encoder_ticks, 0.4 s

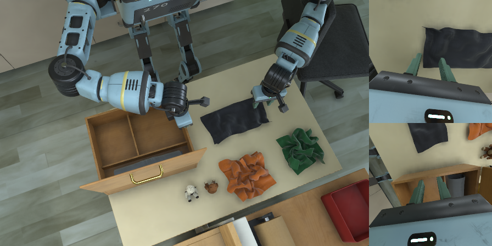R joints 122 29 -94 93 98 -81 -26, 532 -97 950, 1 14 -99, 100 -1 1, 32. L joints 120 40 -107 94 92 -74 44, 542 219 859, 1 -2 -100, -16 -99 2, 45. Torso joints 405. Base. Camera 902 -242 2017, -31 13 -94, 35 94 1
3440,2381,975,3110,3161,1130,1749,32,3415,2501,833,3113,3094,1206,2550,45,405,0,0,2048

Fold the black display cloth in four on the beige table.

3442,2381,976,3110,3162,1128,1750,32,3386,2485,816,3094,3073,1232,2648,45,404,0,0,2048
